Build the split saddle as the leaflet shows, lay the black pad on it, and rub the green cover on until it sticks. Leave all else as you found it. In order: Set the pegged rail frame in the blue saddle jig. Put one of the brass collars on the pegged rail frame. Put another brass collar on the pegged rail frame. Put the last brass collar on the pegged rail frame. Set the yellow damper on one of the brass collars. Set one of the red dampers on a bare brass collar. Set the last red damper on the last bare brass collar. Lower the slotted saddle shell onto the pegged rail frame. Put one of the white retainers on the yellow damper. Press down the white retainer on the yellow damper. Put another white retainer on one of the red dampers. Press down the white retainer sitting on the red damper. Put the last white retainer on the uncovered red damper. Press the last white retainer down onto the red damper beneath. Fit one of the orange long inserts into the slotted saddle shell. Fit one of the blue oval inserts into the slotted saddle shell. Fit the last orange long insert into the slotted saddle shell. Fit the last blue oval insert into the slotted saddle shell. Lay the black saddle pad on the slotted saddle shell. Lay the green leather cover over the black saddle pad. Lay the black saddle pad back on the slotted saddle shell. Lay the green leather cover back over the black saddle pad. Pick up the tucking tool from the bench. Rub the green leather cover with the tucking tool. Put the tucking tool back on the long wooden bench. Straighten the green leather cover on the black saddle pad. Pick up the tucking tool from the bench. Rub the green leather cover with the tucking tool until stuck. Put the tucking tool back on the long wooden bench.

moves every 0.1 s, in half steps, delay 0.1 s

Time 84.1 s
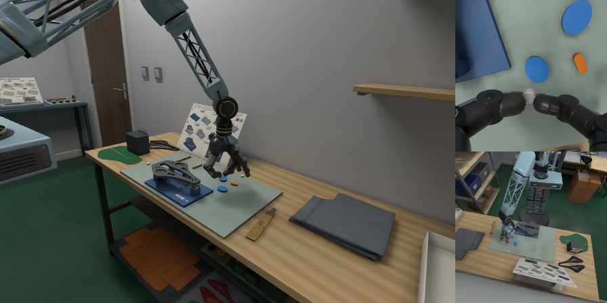C521 R496604457501600501586499551007t500482658i530601673m500512660r470602673e430440439

R409468461
R415476465498498503500
R430486472498498503500
R447498478
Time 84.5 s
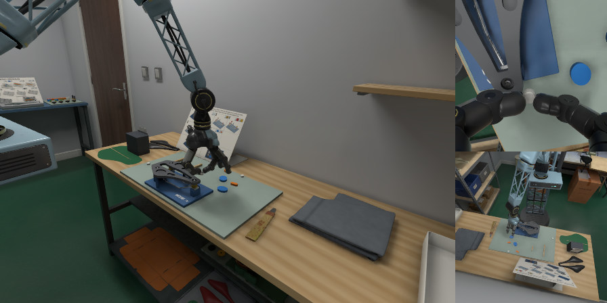C521 R478599449501600500585499553007t500482658i530601674m500512660r470600673e422429434

R473502487
hold
hold
hold
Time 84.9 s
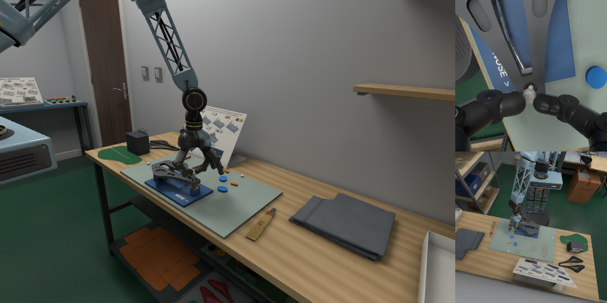C521 R474599448500600500585500553007t500482658i530600674m500512660r470600673e421428433

R503508499
R503518499
R503520499
R503516499
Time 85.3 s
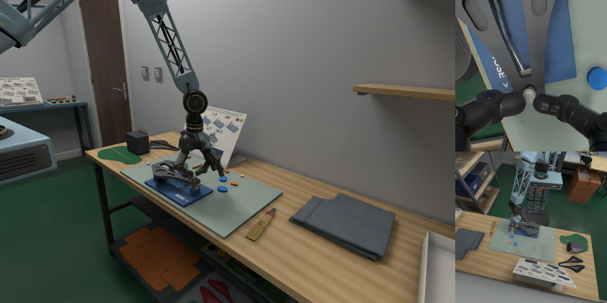C521 R474602448500600500585500553007t500482658i530600674m500512660r470600673e423430434

R500512500
R500510500
R500510500
R500510500
